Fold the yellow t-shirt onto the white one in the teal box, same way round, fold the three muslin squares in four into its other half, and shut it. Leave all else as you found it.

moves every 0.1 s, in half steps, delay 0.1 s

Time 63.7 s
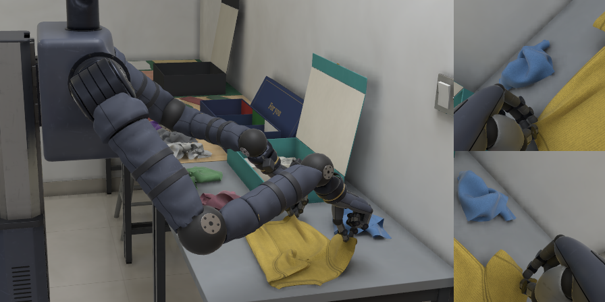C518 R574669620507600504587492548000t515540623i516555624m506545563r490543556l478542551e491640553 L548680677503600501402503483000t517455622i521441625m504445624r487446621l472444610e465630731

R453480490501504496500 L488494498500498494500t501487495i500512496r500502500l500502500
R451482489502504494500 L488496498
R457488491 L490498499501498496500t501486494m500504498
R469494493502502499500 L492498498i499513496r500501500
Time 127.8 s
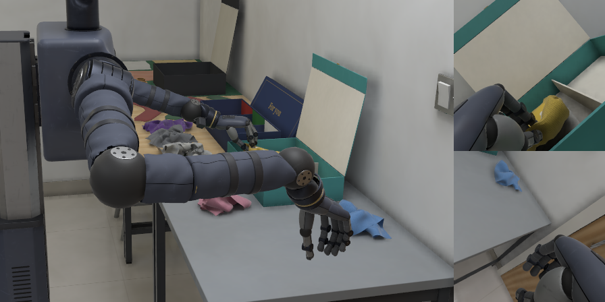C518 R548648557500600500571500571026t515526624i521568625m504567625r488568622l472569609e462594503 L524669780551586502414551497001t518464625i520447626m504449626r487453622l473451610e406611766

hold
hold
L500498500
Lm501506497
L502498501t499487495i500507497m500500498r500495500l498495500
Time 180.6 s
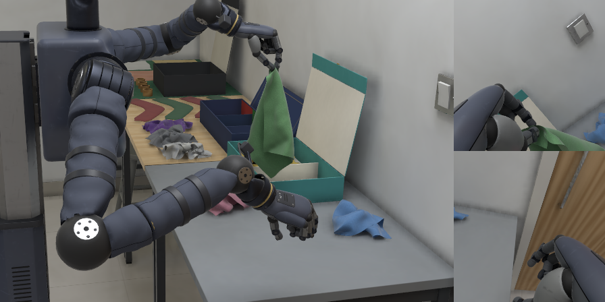C518 R539651582515590542599488489032t515514625i515579625m506543575r490540567l478539559e444632519 L534586695538592506409538482000t516458623i516446624m507455563r490457556l478458551e463579757

R485502542516528501500 L510504486501488504500
R485502542516528501500e491554556 L510504486499488504500
R485502543514528502500e492552560 L510504486499488504500e526488477
R484502545514528502500e491552570 L511506485501488504500
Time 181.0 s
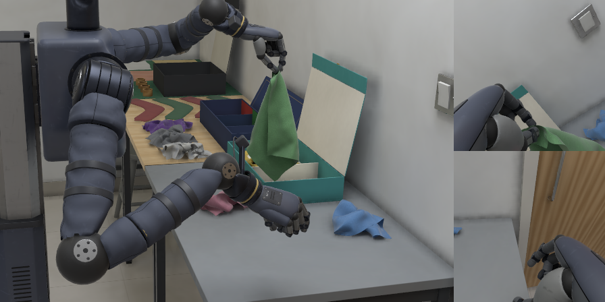C518 R536651591524584549594492467032t515514625i515579625m506543575r490540567l478539559e441644531 L536587693534594508410535474000t516458623i516446624m507455563r490457556l478458551e469578752

R486500546516528501500 L511504485501488504500
R486502546516528501500 L511506485499488504500
R486502546516526501500 L510506486499486504500
R483502549518522495500 L510506486498484506500e523478473
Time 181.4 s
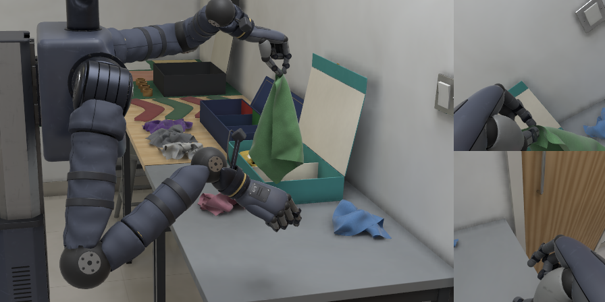C518 R534651601534578552585498448032t515514625i515579625m506543575r490540567l478539559e438654549 L538588690530595511412532466000t516458623i516446624m507455563r490457556l478458551e475576747

R483502549519518487500 L511506485496482507500e521466473
R480502551520516483500e439512563 L512506483494480506500e521462471
R481502555520516481500e444502546 L512508481494478506500e520464468
R480504559521516479500e456498528 L514510481495478509500e521464467
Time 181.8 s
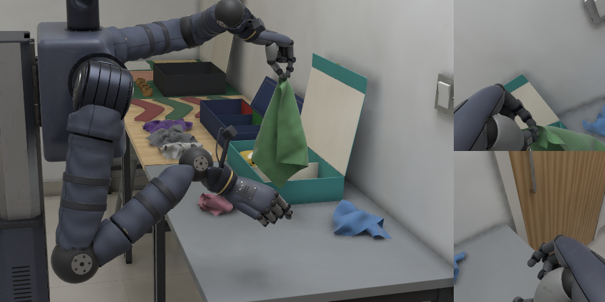C518 R531651612548567557577499436032t515514625i515579625m506543575r490540567l478539559e427657562 L541590686524596512416526453000t516458623i516446624m507455563r490457556l478458551e479569741

R481504561519514479500e466498521 L514512481495478509500e519466464
R480504565519514479500e476500524 L515512479493476508500e519470464
R480502567521514479500e484500526 L515512479494476506500e518472462
R477502570521514479500e491504529 L515514479494478506500e516474461
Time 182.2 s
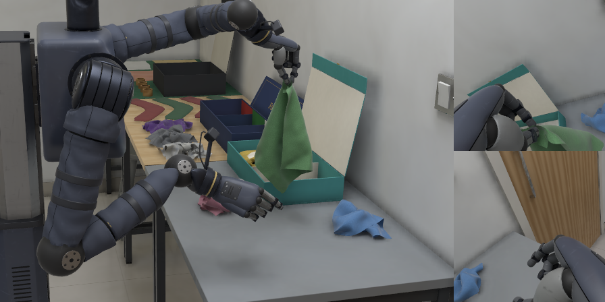C518 R527651625564550559569497428032t515514625i515579625m506543575r490540567l478539559e421657567 L543592682515598511424519438000t516458623i516446624m507455563r490457556l478458551e484562733

R478502571521514479500e504506528 L515514479493478508500e516474461
R480500573521514479500e520510529 L517514478493478508500e515476458
R481500569520514481500e531510528 L517514480494480506500e515478458
R483500555515510484500e530510526 L512512483496484505500e510484467
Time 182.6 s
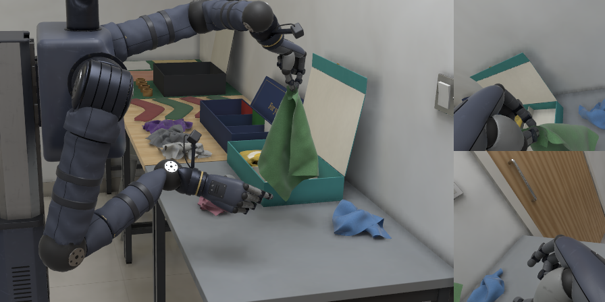C518 R523651641576530558561499421032t515514625i515579625m506543575r490540567l478539559e424659574 L546596678508599508434511425000t516458623i516446624m507455563r490457556l478458551e487557724

R488500538512506489500e518506522 L507508490497488503500e507488477
R494500519506504494500
R498498506 L501500498
hold
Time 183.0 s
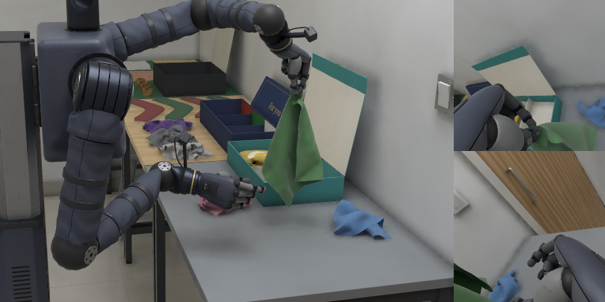C518 R521650647581521555557500418032t515514625i515579625m506543575r490540567l478539559e426660577 L548597676506600507440509421000t516458623i516446624m507455563r490457556l478458551e488556721

hold
hold
hold
hold
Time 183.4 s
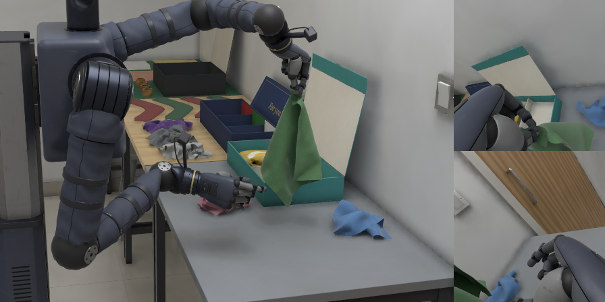C518 R521650647581521556557500418032t515514625i515579625m506543575r490540567l478539559e426660577 L548597675506600507440509421000t516458623i516446624m507455563r490457556l478458551e488556721

hold
hold
hold
hold
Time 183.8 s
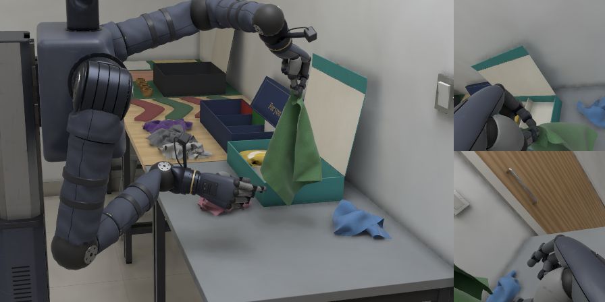C518 R521650647581521556557500418032t515514625i515579625m506543575r490540567l478539559e426660577 L548597675506600507440509421000t516458623i516446624m507455563r490457556l478458551e488556721

hold
hold
hold
hold
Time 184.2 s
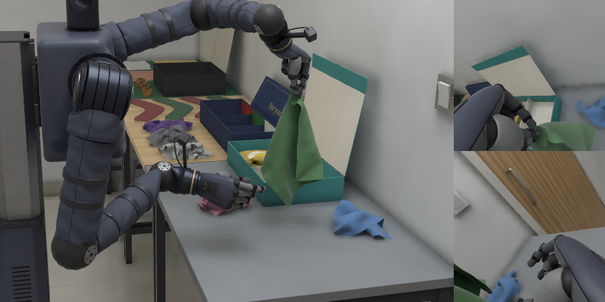C518 R521650647581521556557500418032t515514625i515579625m506543575r490540567l478539559e426660577 L548597675506600507440509421000t516458623i516446624m507455563r490457556l478458551e488556721

hold
hold
hold
hold
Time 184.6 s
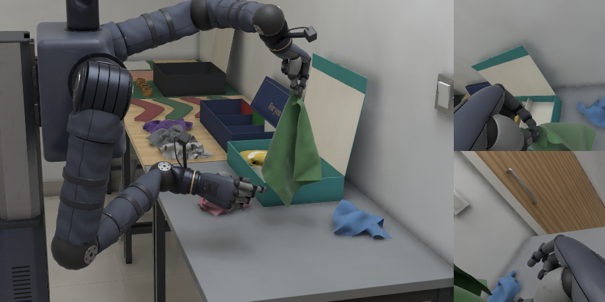C518 R521650647581521556557500418032t515514625i515579625m506543575r490540567l478539559e426660577 L548597675506600507440509421000t516458623i516446624m507455563r490457556l478458551e488556721

hold
hold
hold
hold
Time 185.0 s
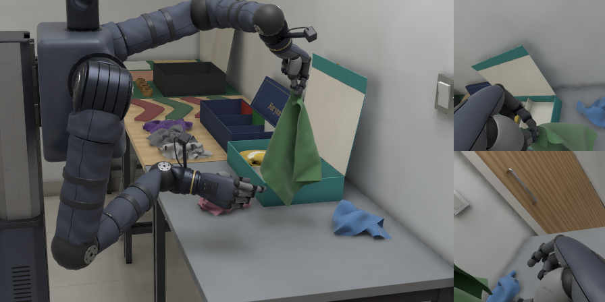C518 R521650647581521556557500418032t515514625i515579625m506543575r490540567l478539559e426660577 L548597675506600507440509421000t516458623i516446624m507455563r490457556l478458551e488556721

hold
hold
hold
hold
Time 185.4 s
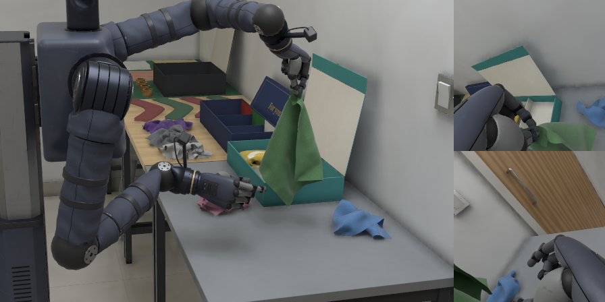C518 R521650647581521556557500418032t515514625i515579625m506543575r490540567l478539559e426660577 L548597675506600507440509421000t516458623i516446624m507455563r490457556l478458551e488556721

hold
hold
hold
hold
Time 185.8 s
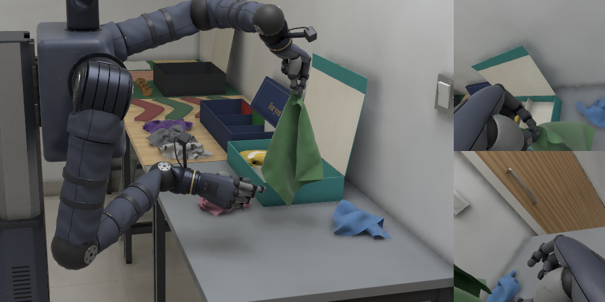C518 R521650647581521556557500418032t515514625i515579625m506543575r490540567l478539559e426660577 L548597675506600507440509421000t516458623i516446624m507455563r490457556l478458551e488556721

hold
hold
hold
hold
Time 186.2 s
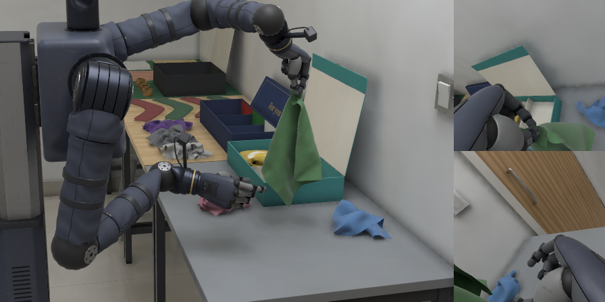C518 R521650647581521556557500418032t515514625i515579625m506543575r490540567l478539559e426660577 L548597675506600507440509421000t516458623i516446624m507455563r490457556l478458551e488556721

hold
hold
hold
hold
hold
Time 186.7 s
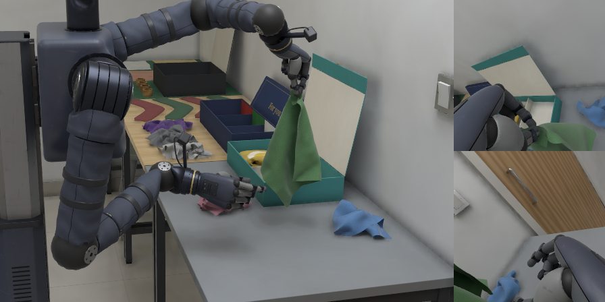C518 R521650647581521556557500418032t515514625i515579625m506543575r490540567l478539559e426660577 L548597675506600507440509421000t516458623i516446624m507455563r490457556l478458551e488556721

hold
hold
hold
hold
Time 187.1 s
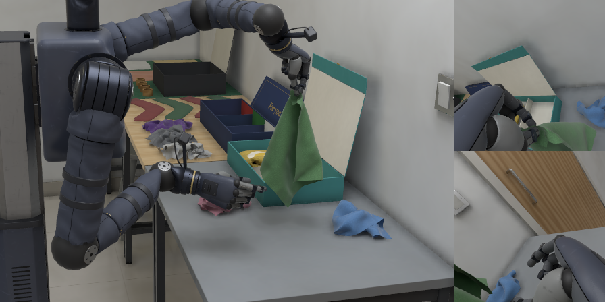C518 R521650647581521556557500418032t515514625i515579625m506543575r490540567l478539559e426660577 L548597675506600507440509421000t516458623i516446624m507455563r490457556l478458551e488556721

hold
hold
hold
hold
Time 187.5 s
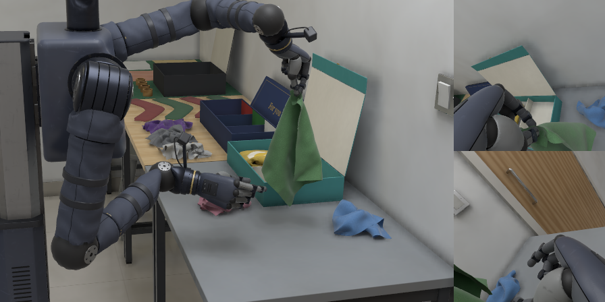C518 R521650647581521556557500418032t515514625i515579625m506543575r490540567l478539559e426660577 L548597675506600507440509421000t516458623i516446624m507455563r490457556l478458551e488556721

hold
hold
hold
hold
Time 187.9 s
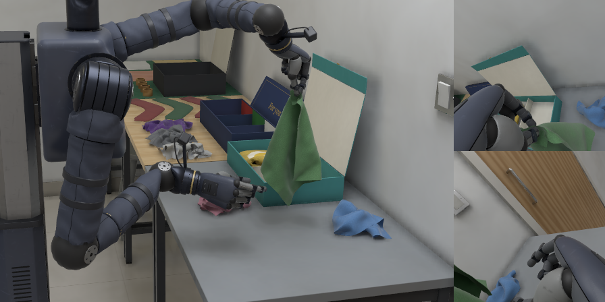C518 R521650647581521556557500418032t515514625i515579625m506543575r490540567l478539559e426660577 L548597675506600507440509421000t516458623i516446624m507455563r490457556l478458551e488556721

hold
R509498505500498500500t500504500i500497500
R519498508502496499500t500506500i500495500
R530498511502494499500i500495500
R540496514503492497500t500505499i500495499m500500499r500500499
R543496517503490497500t500501500i500498500
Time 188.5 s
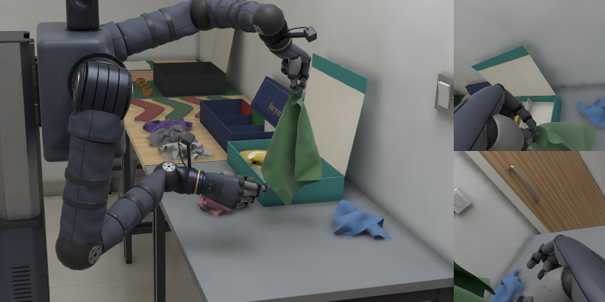C518 R526650649579519559560500420024t515520625i515574625m506543575r490540567l478539559e431661578 L548597675506600507440509421000t516458623i516446624m507455563r490457556l478458551e488556721

R540498519503490497500t500506499i500494499r500500499
R538500520501492496500t500499500i500501500
R537502522501492496500m500500501
R537500524503492497500e541502508
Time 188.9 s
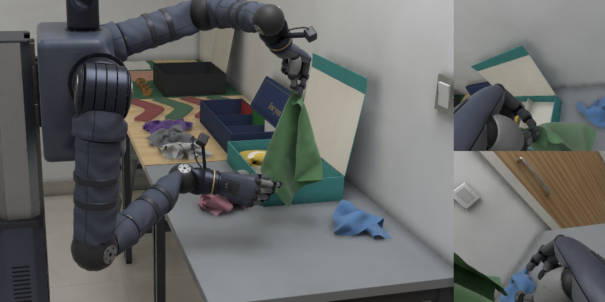C518 R534649654575516564565500424020t515523624i515572625m506543574r490540566l478539559e439661579 L548597675506600507440509421000t516458623i516446624m507455563r490457556l478458551e488556721

R537500524e540500514
R536502526r500500501
R536504528
R533506529
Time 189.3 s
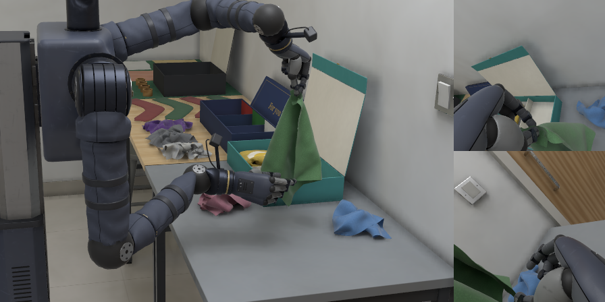C518 R542650659574514566567500426023t515521624i515573625m506543575r490540566l478539559e446661584 L548597675506600507440509421000t516458623i516446624m507455563r490457556l478458551e488556721

R531506530
R523506526
R515506519
R508504509
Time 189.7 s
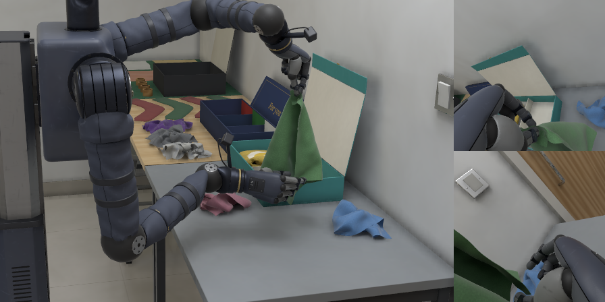C518 R548651665574514566567500426023t515521624i515573625m506543575r490540566l478539559e451661590 L548597675506600507440509421000t516458623i516446624m507455563r490457556l478458551e488556721

hold
hold
hold
hold
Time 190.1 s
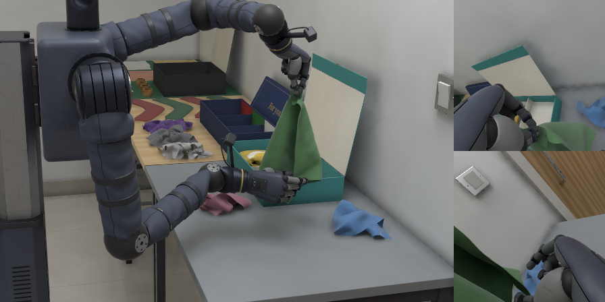C518 R549651666574514566567500426023t515521624i515573625m506543575r490540566l478539559e451660590 L548597675506600507440509421000t516458623i516446624m507455563r490457556l478458551e488556721

hold
hold
hold
hold
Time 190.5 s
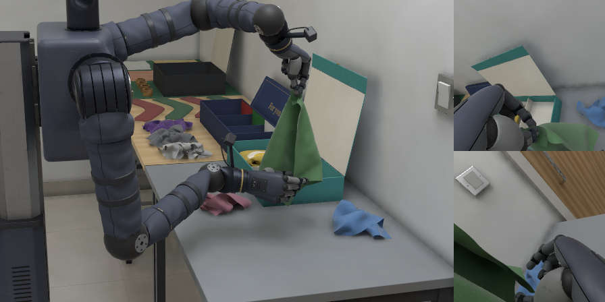C518 R549651666574514566567500426023t515521624i515573625m506543575r490540566l478539559e451660590 L548597675506600507440509421000t516458623i516446624m507455563r490457556l478458551e488556721

hold
hold
hold
hold
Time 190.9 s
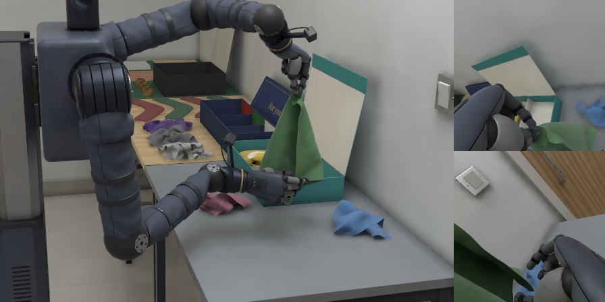C518 R549651666574514566567500426023t515521624i515573625m506543575r490540566l478539559e451660590 L548597675506600507440509421000t516458623i516446624m507455563r490457556l478458551e488556721

hold
hold
hold
hold
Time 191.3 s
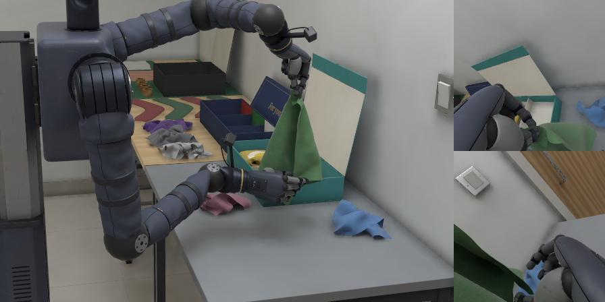C518 R549651666574514566567500426023t515521624i515573625m506543575r490540566l478539559e451660590 L548597675506600507440509421000t516458623i516446624m507455563r490457556l478458551e488556721

hold
hold
hold
hold
hold
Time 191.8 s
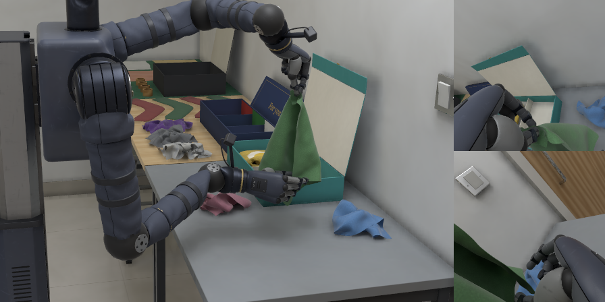C518 R549651666574514566567500426023t515521624i515573625m506543575r490540566l478539559e451660590 L548597675506600507440509421000t516458623i516446624m507455563r490457556l478458551e488556721

hold
hold
hold
hold
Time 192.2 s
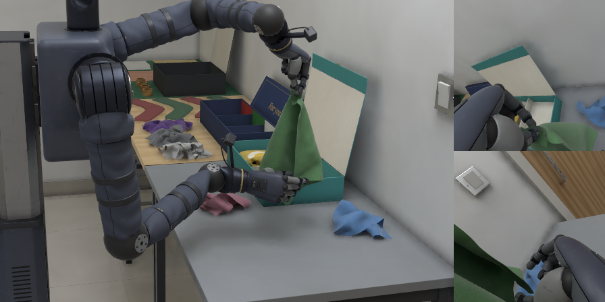C518 R549651666574514566567500426023t515521624i515573625m506543575r490540566l478539559e451660590 L548597675506600507440509421000t516458623i516446624m507455563r490457556l478458551e488556721

hold
hold
hold
hold
R502500501t500504500i500497500
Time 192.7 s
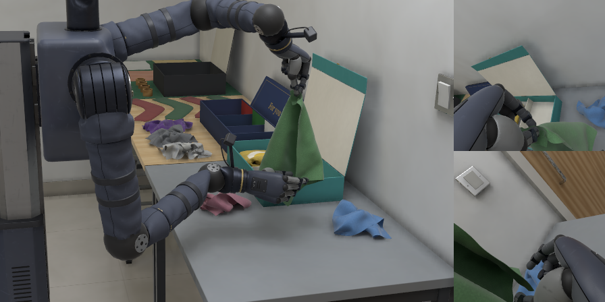C518 R549651666574514566567500426023t515521624i515573625m506543575r490540566l478539559e451660590 L548597675506600507440509421000t516458623i516446624m507455563r490457556l478458551e488556721

Ri500496500
R501498502t500504500
R501498502t500503500i500496500
Rt500503500
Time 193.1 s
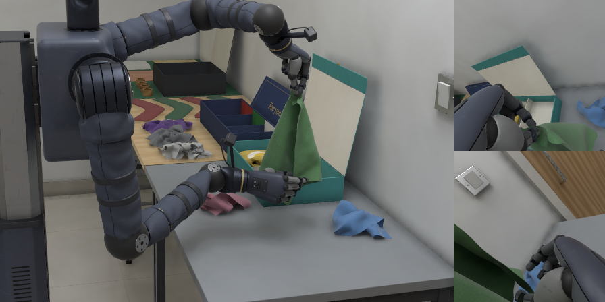C518 R549651666574514566567500426017t515525624i515570625m506543575r490540566l478539559e451660590 L548597675506600507440509421000t516458623i516446624m507455563r490457556l478458551e488556721

R502498501t500503500i500496500
Rt500503500i500497500
Rt500503500i500496500
Rt500504500i500496500
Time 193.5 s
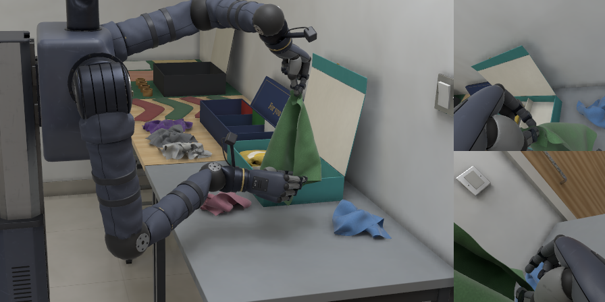C518 R550651666574514566567500426011t515528624i516566625m506543575r490540566l478539559e452660591 L548597675506600507440509421000t516458623i516446624m507455563r490457556l478458551e488556721

Ri500496500
Rt500503500i500496500
Rt500504500i500496500
Ri500496500
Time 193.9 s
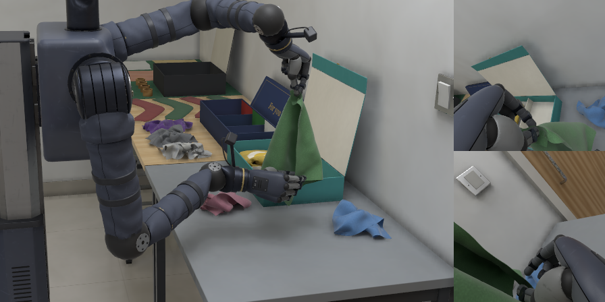C518 R550651666574514566567500426005t515532624i516561625m506543575r490540566l478539559e452660591 L548597675506600507440509421000t516458623i516446624m507455563r490457556l478458551e488556721

Rt499504500i500496500
Rt499504500i500496500
Rt500504500i501495500
Rt500504500i500495500
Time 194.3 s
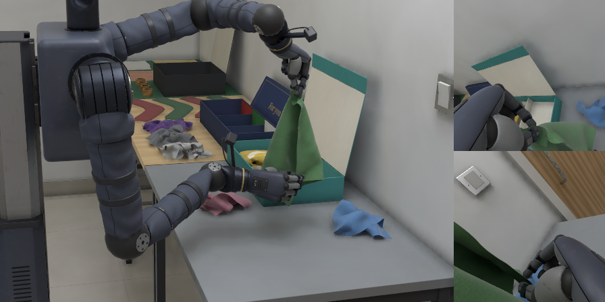C518 R550651666574514566567500426000t515537624i516556626m506543575r490540566l478539559e452660591 L548597675506600507440509421000t516458623i516446624m507455563r490457556l478458551e488556721

Rt500504500i500495500
Rt500504500i501495499
Rt500506500i501494498
R500500500t500507499
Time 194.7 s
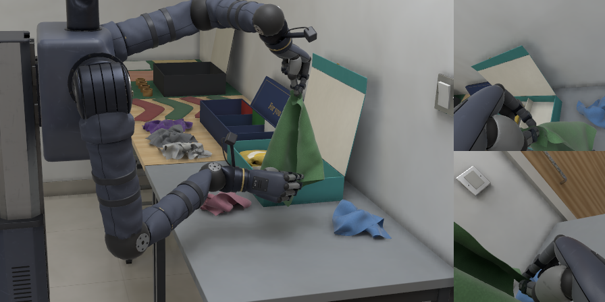C518 R550651666574514566567500426000t515539625i517551626m506543575r490540566l478539559e452660591 L548597675506600507440509421000t516458623i516446624m507455563r490457556l478458551e488556721

Rt501509497i501493498m500500499r500500499
Rt501517495i502487495m500500497r500500497l501501498
Rt503524492i504481492
Rm500500497r500500497l501500497
